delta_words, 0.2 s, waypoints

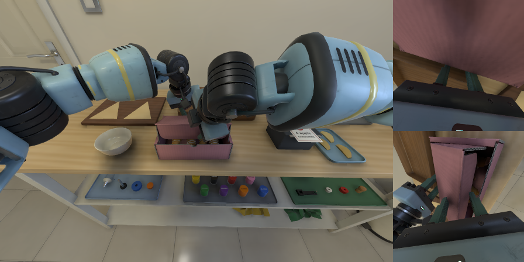R 7 248 301, -21 81 55, 29 59 -76, 50. L -20 302 436, 23 95 20, -97 22 5, 36. Base. Head 1 41. Camera 367, 0 66 75, 100 0 0

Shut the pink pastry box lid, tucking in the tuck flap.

R right 1 down 8 near 1 tipnear 5 tipright 2 close 1 L right 1 down 1 tipaway 0 close 1
